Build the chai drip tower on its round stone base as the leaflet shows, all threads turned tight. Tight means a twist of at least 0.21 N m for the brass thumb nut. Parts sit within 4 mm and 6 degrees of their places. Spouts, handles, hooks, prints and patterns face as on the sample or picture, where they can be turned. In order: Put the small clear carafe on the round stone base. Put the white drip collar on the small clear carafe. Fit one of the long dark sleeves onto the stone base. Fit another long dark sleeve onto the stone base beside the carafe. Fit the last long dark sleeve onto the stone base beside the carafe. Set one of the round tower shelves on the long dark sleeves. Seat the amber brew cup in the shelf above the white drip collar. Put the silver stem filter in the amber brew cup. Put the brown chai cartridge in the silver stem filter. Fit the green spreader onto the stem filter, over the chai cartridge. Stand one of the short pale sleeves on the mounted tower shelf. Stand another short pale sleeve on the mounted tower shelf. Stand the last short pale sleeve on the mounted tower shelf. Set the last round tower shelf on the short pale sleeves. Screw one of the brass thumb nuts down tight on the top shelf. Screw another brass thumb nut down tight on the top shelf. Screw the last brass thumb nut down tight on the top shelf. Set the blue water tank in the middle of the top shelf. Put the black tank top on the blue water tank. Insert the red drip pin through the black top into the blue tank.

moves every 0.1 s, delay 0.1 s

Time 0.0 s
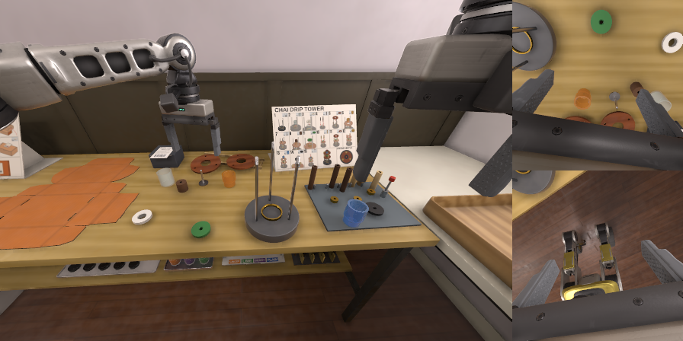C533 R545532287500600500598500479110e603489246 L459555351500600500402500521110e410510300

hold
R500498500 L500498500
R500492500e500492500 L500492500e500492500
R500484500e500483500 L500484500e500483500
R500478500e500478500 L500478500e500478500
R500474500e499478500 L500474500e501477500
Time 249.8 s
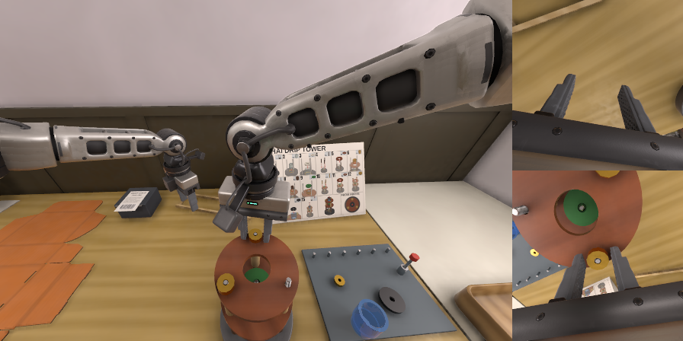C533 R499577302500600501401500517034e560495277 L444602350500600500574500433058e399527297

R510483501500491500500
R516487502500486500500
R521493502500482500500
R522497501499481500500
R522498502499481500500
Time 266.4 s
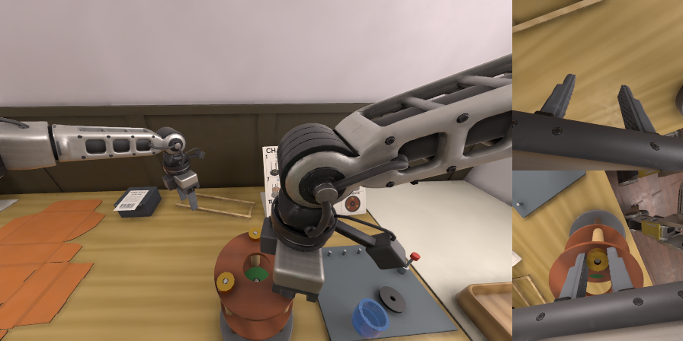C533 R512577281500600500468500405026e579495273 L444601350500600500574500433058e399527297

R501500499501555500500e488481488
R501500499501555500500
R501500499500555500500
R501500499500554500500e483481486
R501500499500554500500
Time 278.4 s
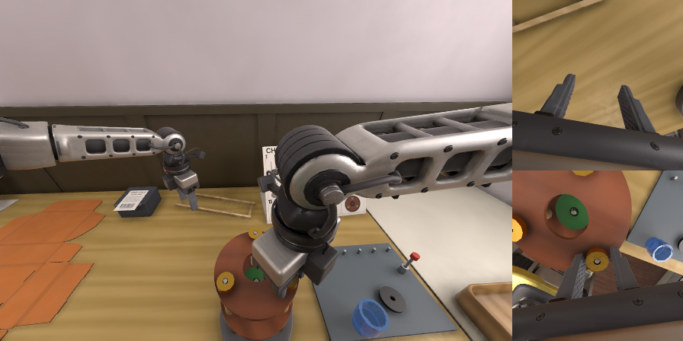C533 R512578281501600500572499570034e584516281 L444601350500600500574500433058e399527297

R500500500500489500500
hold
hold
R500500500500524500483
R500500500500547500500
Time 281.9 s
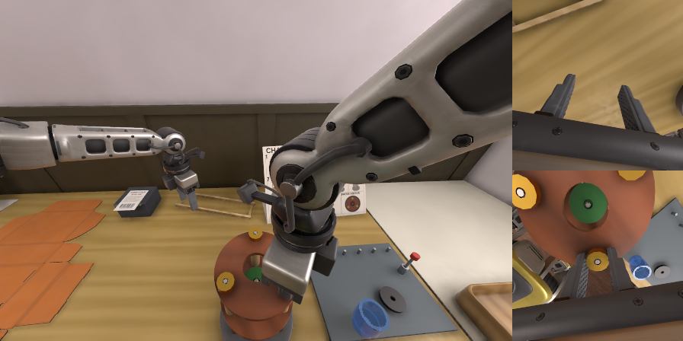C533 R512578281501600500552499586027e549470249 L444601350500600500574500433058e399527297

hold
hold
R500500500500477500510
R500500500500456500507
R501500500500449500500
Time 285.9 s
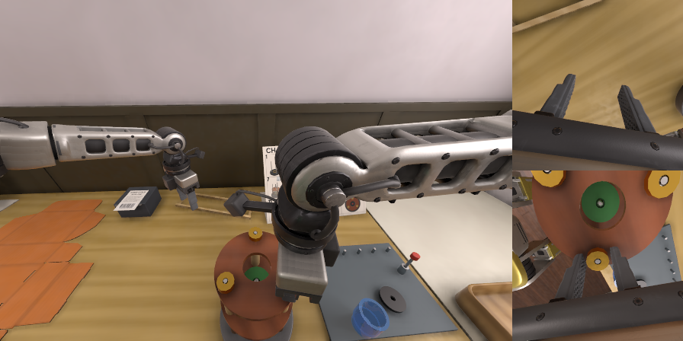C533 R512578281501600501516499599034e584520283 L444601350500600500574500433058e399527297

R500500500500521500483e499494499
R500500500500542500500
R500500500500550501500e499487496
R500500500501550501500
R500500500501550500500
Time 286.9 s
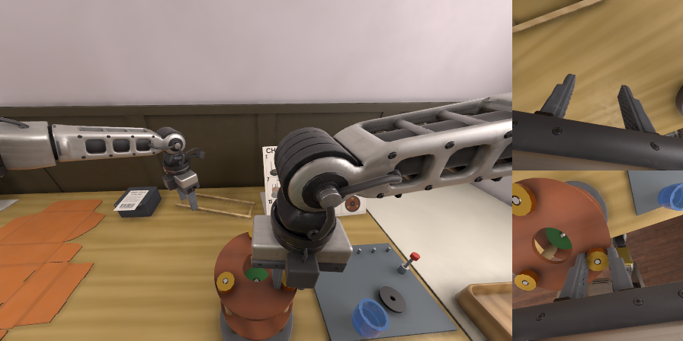C533 R512578281501600501597499476027e583510280 L444601350500600500574500433058e399527297

R501500500501550501500e498486494
R501500500501550501500
R501500500501550500500
R501500500501551500500
R501500500501551500500e496485494
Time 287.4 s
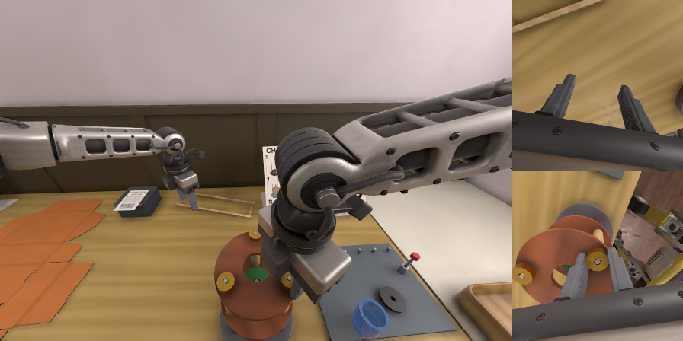C533 R512578281501600501546500411027e582505278 L444601350500600500574500433058e399527297

R500500500500551501500
R500499500500551501500e495485492
R500500500501548501500
R500500500501530500500
R500499500500511500500
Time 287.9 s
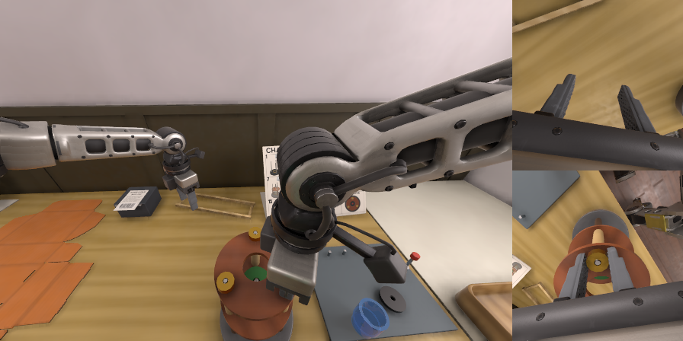C533 R512578282501600501460501409027e579497274 L444601350500600500574500433058e399527297

hold
hold
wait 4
R500499500500519500500
R500499500501534500500
R500499500501526500500
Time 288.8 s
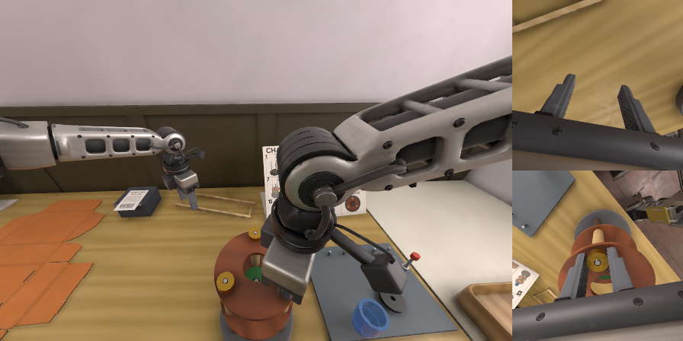C533 R512578281501600500447501415027e578496273 L444601350500600500574500433058e399527297

R500499500500510500500
hold
hold
R500499500501519500500e496491495
R500499500501534500500
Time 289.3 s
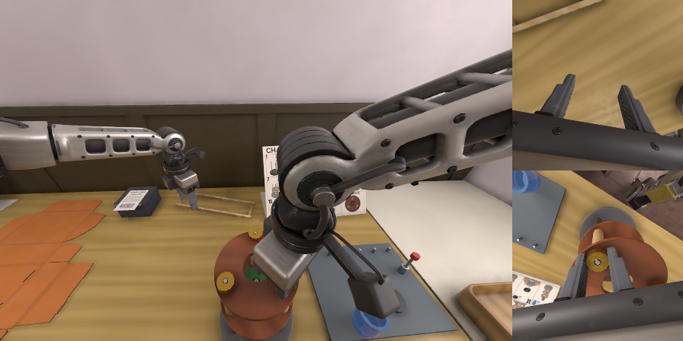C533 R512578281501600500429501430027e577494272 L444601350500600500574500433058e399527297

R500499500500525500500
R500499500500510500500
hold
hold
R500499500500501500510
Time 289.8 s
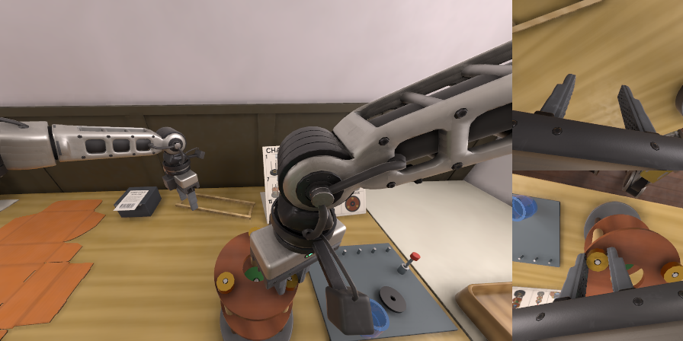C533 R512578281501600500410501456027e576491271 L444601350500600500574500433058e399527297

R500499500500501500508
hold
hold
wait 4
R500501500
hold
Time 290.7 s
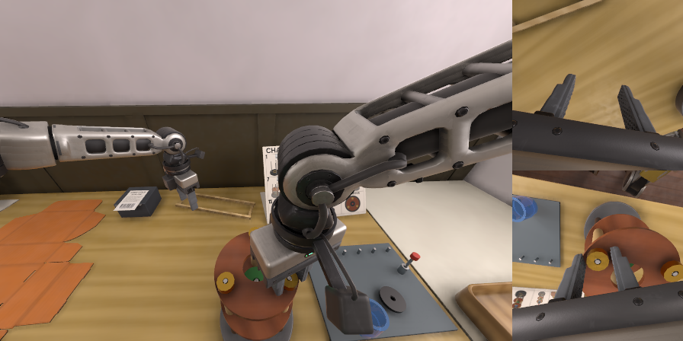C533 R512577281501600500410501457035e576491270 L444601350500600500574500433058e399527297

hold
hold
R500495499
R501489499500499500500
R505484500501497500500
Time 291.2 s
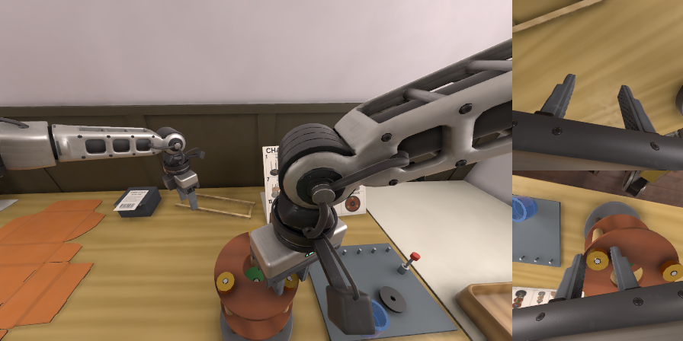C533 R512576281501600500410501456035e576490270 L444601350500600500574500433058e399527297

R510483501502493501500
R517487501503488502500
R523492502503485503500
R525496502504483503500e533507484
R526499502504483503500
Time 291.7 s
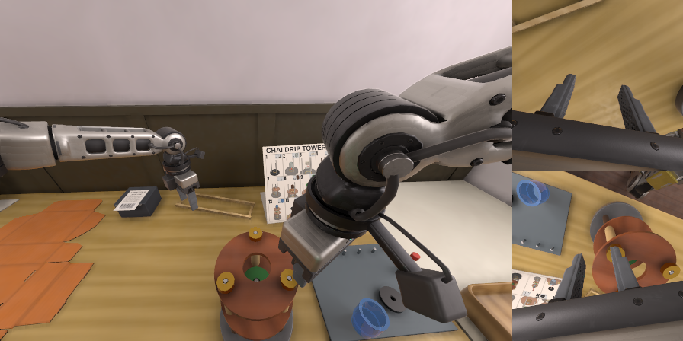C533 R521569282496600505420500440035e587491264 L444601350500600500574500433058e399527297

R525501502504483503500
R526504502503483503500
R526507501503483503500
R525510501503483504504
R524515501502483504500
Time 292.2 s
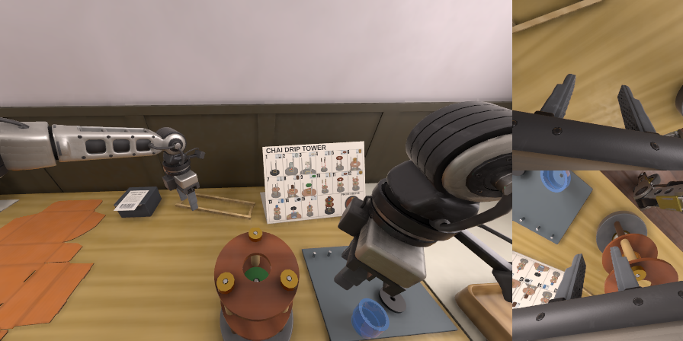C533 R535572283487599509444501417036e606500254 L444601350500600500574500433058e399527297

R525519501502483504510
R525524501502483505500
R525529500502483505510
R524535500501483504500e517528479
R524539500501483504516e512526482
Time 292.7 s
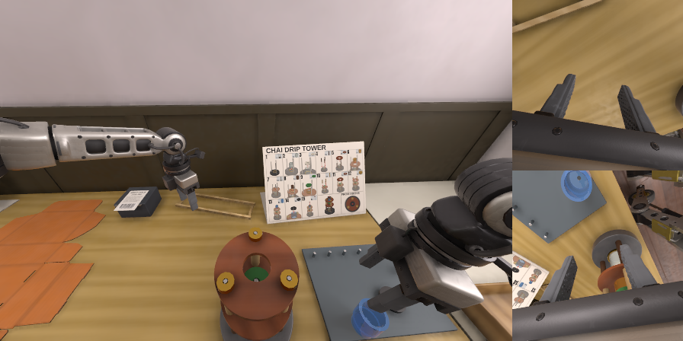C533 R549585283475597507474500404059e621517242 L444601350500600500574500433058e399527297

R523541501501484504500e510523484
R521541500501486504500
R517538500500488503500
R513532499500490503500
R508523500500494502500
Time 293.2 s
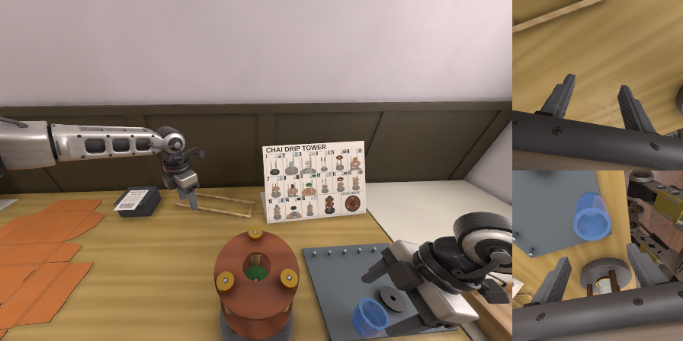C533 R560606283467594500500500400075e626529235 L444600350500600500574500433058e399527297

R504515500500497500500
R501507500
hold
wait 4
R500499501
hold
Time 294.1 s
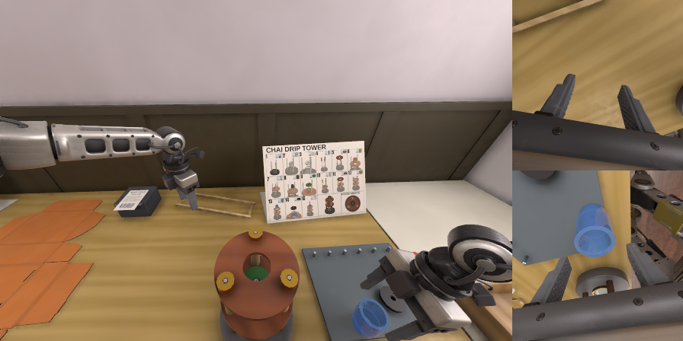C533 R562612283466594498505500400075e626532236 L444600350500600500574500433058e399527297

hold
hold
R500504500
R500509500
R500515499
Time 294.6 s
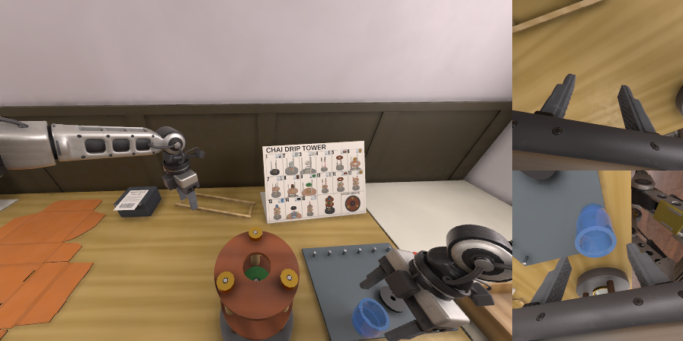C533 R562613284466594498504500400075e626532236 L444600350500600500574500433058e399527297

R500520499500500501500e500512503
R500521500e500515502 Le500499500
R501519500
R500513500
R500508500
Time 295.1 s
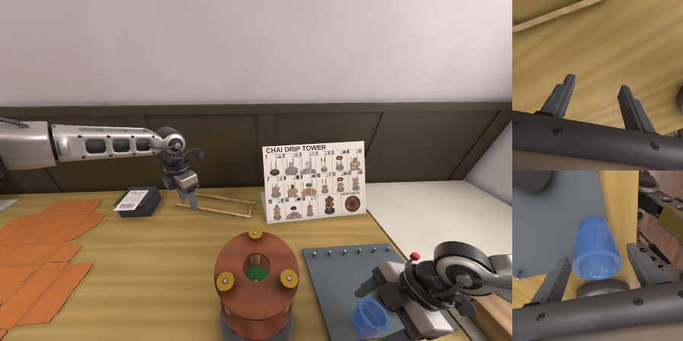C533 R562623283465594498504500400075e625538238 L444601350500600500574500433058e399527297

R500504500
R500502500
hold
R500500500500500500475
hold
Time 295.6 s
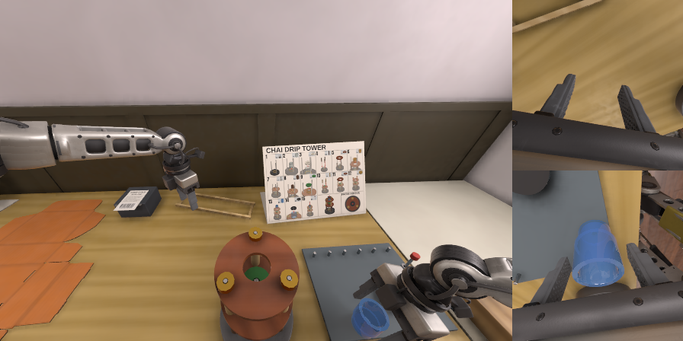C533 R562625283465594498504500400074e625539239 L444601350500600500574500433058e399527297

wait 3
R500499500500500500493
hold
hold
R500500500
R500499500
R500495500
R500488500
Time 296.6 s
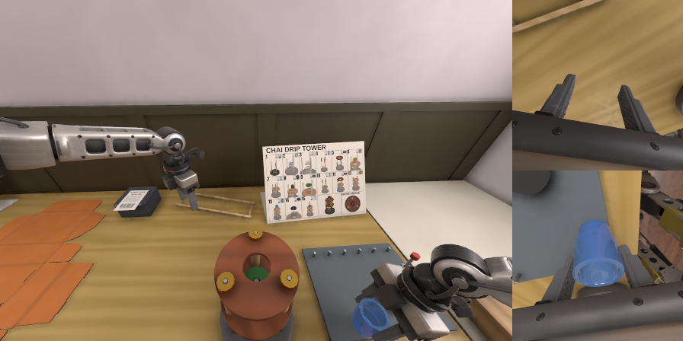C533 R562624283465594498504500400056e625539239 L444601350500600500574500433058e399527297

R499476500
R499465500
R497456500500499500500
R494450500
R490449501500498500500e498482500
